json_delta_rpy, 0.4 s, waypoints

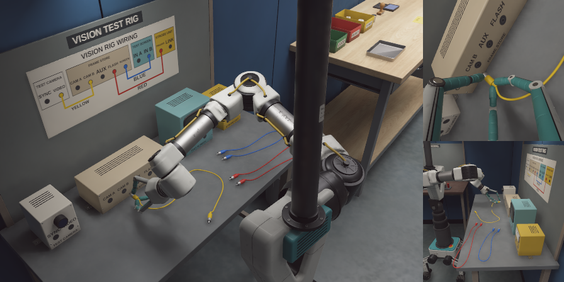R 585 85 54, 71 10 -70, -69 -10 -72, 16, tips 0 -27 199, 7 3 198, -8 4 198. Base. Camera -301 505 1010, 61 -51 -60, -66 -75 -2

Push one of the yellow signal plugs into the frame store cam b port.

{"arm": {"position": {"x": 15.2, "y": 0.9, "z": -10.9}, "rotation": {"roll": 0.0, "pitch": -0.3, "yaw": -1.0}, "grip": 0.10, "index": {"index_x": -17.5, "index_y": -2.2, "index_z": -6.2}, "middle": {"middle_x": 16.4, "middle_y": -1.3, "middle_z": -5.6}}}
